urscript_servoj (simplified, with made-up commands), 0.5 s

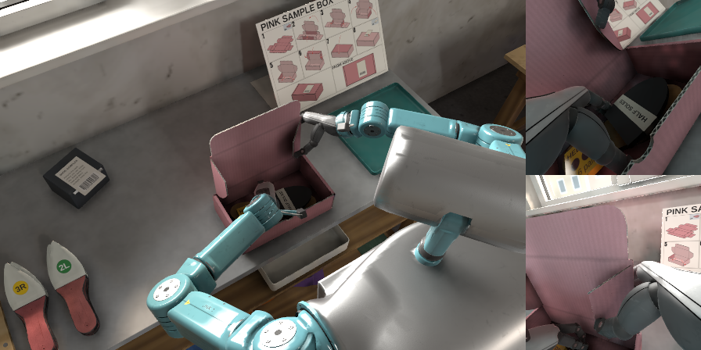R joints 54 46 -58 101 57 -34 66, 561 -100 930, 2 75 -66, 100 -1 1, 41, tips 17 18 124, 21 74 125, 4 74 125. L joints 59 24 -82 98 24 -57 66, 492 2 797, -2 -17 -98, -94 33 -4, 96, tips 15 10 124, 21 -102 125, 4 -104 125. Torso joints 295. Base. Camera -69 365 1931, 49 -29 -82, -51 -86 0
right: servoj([0.9400, 0.7959, -1.0195, 1.7645, 1.0012, -0.5984, 1.1501])
right: rq_move(147)
right: set_thumb([0.017, 0.018, 0.124])
right: set_index([0.021, 0.074, 0.125])
right: set_middle([0.004, 0.074, 0.125])
left: servoj([1.0284, 0.4263, -1.4265, 1.7050, 0.4176, -0.9995, 1.1469])
left: rq_move(0)
left: set_thumb([0.015, 0.010, 0.124])
left: set_index([0.021, -0.102, 0.125])
left: set_middle([0.004, -0.104, 0.125])
set_torso([0.295])
set_base([0.000, 0.000, 0.0000])

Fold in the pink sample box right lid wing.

right: servoj([0.9433, 0.7933, -1.0208, 1.7569, 1.0073, -0.5977, 1.1447])
right: rq_move(168)
right: set_thumb([0.015, 0.021, 0.124])
right: set_index([0.021, 0.067, 0.125])
right: set_middle([0.004, 0.066, 0.125])
left: servoj([1.0319, 0.4191, -1.4314, 1.6794, 0.4512, -0.9918, 1.1301])
left: set_thumb([0.015, 0.010, 0.123])
left: set_index([0.021, -0.104, 0.125])
left: set_middle([0.004, -0.110, 0.125])
set_base([0.000, 0.000, 0.0001])
